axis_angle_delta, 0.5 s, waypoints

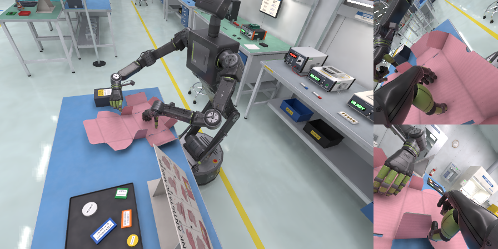R 587 -91 71, 17 47 -87, 28 82 50, 24, tips 13 20 106, 16 75 108, 6 43 74, -10 40 66, -22 39 60. L 437 33 17, 1 0 -100, -2 100 0, 68, tips 17 -5 124, 21 -90 125, 5 -85 125, -12 -88 122, -27 -89 109. Base. Camera 810 883 855, -44 -59 -67, -84 54 8

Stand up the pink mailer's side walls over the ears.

right position: -5.7 0.6 2.0; rotation: 0.03 0.04 1.00 12.6; gripper: 2.5; thumb: 0.6 -0.2 0.1; index: 0.0 0.0 0.0; middle: 0.0 0.1 0.0; ring: 0.0 0.0 0.0; little: 0.0 0.0 -0.1
left position: -0.2 0.5 -2.0; rotation: 0.88 0.48 -0.01 0.7; gripper: 5.3; thumb: -0.2 -0.6 0.1; index: 0.0 0.4 0.1; middle: -0.1 -0.1 0.1; ring: 0.0 0.0 0.0
